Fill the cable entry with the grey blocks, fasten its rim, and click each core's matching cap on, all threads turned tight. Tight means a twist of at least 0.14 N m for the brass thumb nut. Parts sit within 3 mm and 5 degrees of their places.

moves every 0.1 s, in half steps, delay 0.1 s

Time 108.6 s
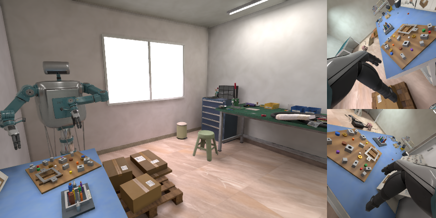C511 R247611508500600500573500431096t515488623i521606624m504606625e172583564 L307603589500600500427500569096t515512623i521394624m504394625e351545644

hold
Rm500498500
Ri498500500m500481499
Ri496500500m500456485
Ri495500500m501444462
Rm502457456
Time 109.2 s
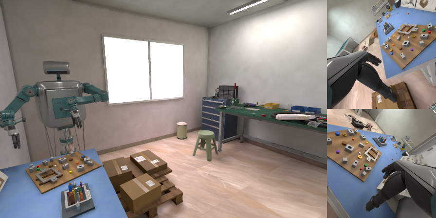C511 R247611508500600500573500431087t515488623i519605624m504574618e172583564 L307603589500600500427500569096t515512623i521394624m504394625e351545644

Ri498500500m502480467
Rm501495486
Rm501498493
Ri499499500m500500495
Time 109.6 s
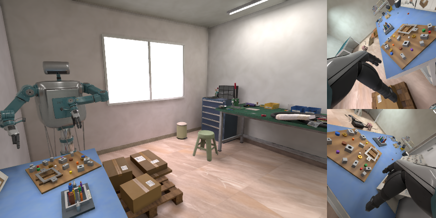C511 R247611508500600500573500431072t515488623i516605624m506543579e172583564 L307603589500600500427500569096t515512623i521394624m504394625e351545644

R505496502t500506501i499494501 L514496510504496500500
R515490507500498500500t500511501i500489501 L535490525511492500500
R521484509t500512501i500486501 L559482544515486501500
R523484510500498500500t500513500i500487500 L578478560518482502500e541474562
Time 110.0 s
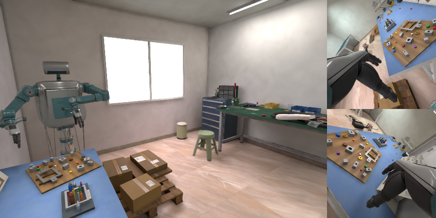C511 R249610509500600500573500432059t515496624i515596625m506544574e172583563 L312601592500600505425497566096t515512623i521394624m504394625e352544646

R523484510500498500500t500512500i500487500 L588476567518478502500e546466575
R523484510500496500500t500513500i500495500 L590474568518476502500e537466576
R523484509t500507500i500494500 L589474571519474504500
R523484509500498500500t500505500 L589476571519472504500
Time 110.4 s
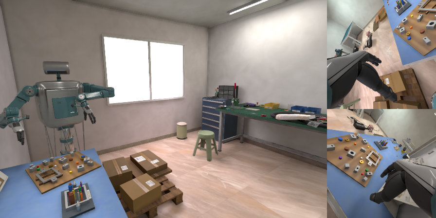C511 R254606511500600500575500433039t515510624i515584625m506544574e176583560 L330596607496598518415487551096t515512623i521394624m504394625e361537661

R523484510500498500500t500503500i500494500 L590476573519470504500
R523484509500496500500t500515498i501484498m500500497 L588478574517468506500
R523484509t500501500i500497500m501500500 L587480576517468506500e509474580
R523484509502498499500i500504500m500500501 L587480578517468506500
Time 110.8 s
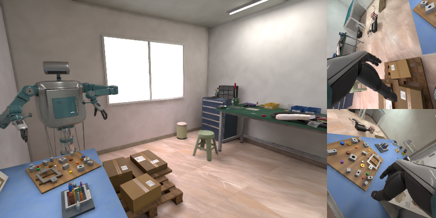C511 R259603513500600500576500435024t515519624i516572625m506544573e179583557 L349591624486595528407478529096t515512623i521394624m504394625e366533680

R523484509500498500500t500493501 L587480578517468506500
R523484510500496500500 L586482579516468509500
R523484510 L584484581514470510500
R521484509500498500500 L583484584514470510500
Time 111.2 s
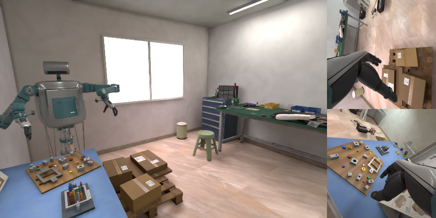C511 R263599515500600500577500436033t515514625i515580625m506544575e184583554 L367587641473590534405470503096t515512623i521394624m504394625e366529696

R521484509500498500500 L581484585514472510500e490486547
R523486510500496500500 L580486587514474510500
R517488506 L580488587513476512500
L580490585513478512500
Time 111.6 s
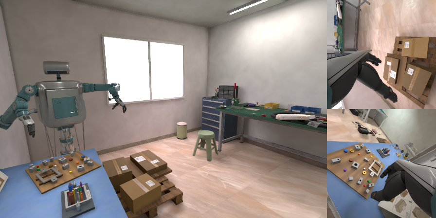C511 R268596517500600500578500438033t515513625i515580625m506544575e188583552 L383583660458584536409463480096t515512623i521394624m504394625e363527707

L569490574513482512500
L552492557513488512500
L532496535509494507500
L514498514503498503500
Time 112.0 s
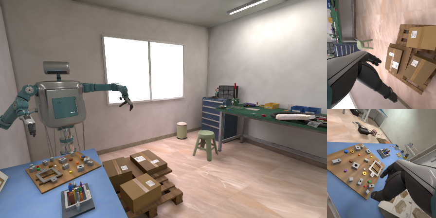C511 R268596518500600500578500438033t515513625i515580625m506544575e189583552 L396581674446576537417457466096t515512623i521394624m504394625e363527710

R500500500
hold
hold
hold
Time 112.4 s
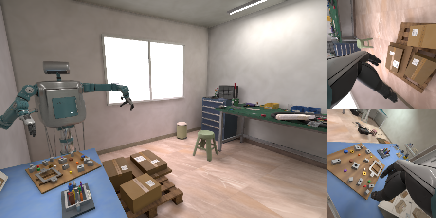C511 R268596518500600500578500438033t515513625i515580625m506544575e189583552 L397581675445575537417456465096t515512623i521394624m504394625e363527709

B498500500
B494501500
L498500501 B488503500
B482504500
B476505500
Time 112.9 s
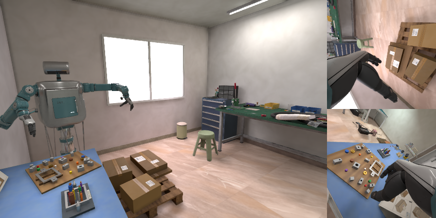C511 R267596519500600500578500438033t515513625i515580625m506544575e188583554 L396581677445575537417457465096t515512623i521394624m504394625e361527712

B471506500
B466507500
B461509500
B456510500
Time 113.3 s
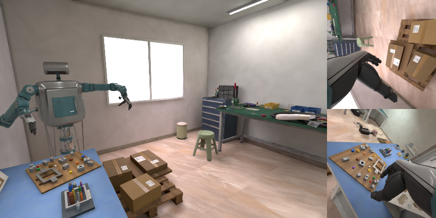C511 R260596530500600500578500438033t515513625i515580625m506544575e180583564 L388581687445575537417456465096t515512623i521394624m504394625e354527722

B451510500
B447511499
R498500501 B444512499
B441513500
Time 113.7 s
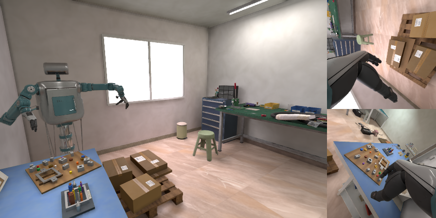C511 R247596548500600500578500438033t515513625i515580625m506544575e168583583 L376581706445575537417456466096t515512623i521394624m504394625e341527740

B438513500
B435514500
B433514500
B431515500
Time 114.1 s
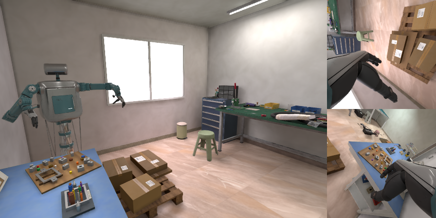C511 R231596572500600500578500438033t515513625i515580625m506544575e152583606 L360581729445575537417456466096t515512623i521394624m504394625e325527763

B431515500
B431515499
B430515499
B431515500
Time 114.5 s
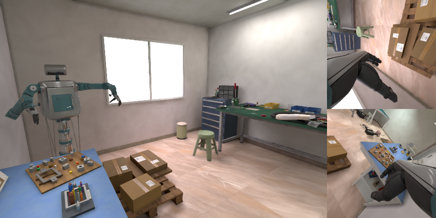C511 R213596598500600500578500438033t515513625i515580625m506544575e134583632 L342581755445575537417456466096t515512623i521394624m504394625e307527790

B432514500
B433514500
B435514500
B438513500
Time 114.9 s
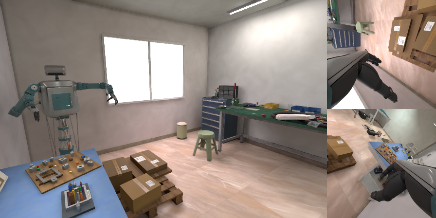C511 R195596624500600500578500438033t515513625i515580625m506544575e116583658 L324581781445575537417456466096t515512623i521394624m504394625e290527816

B441512500
B444512500
B448512499
B452511499
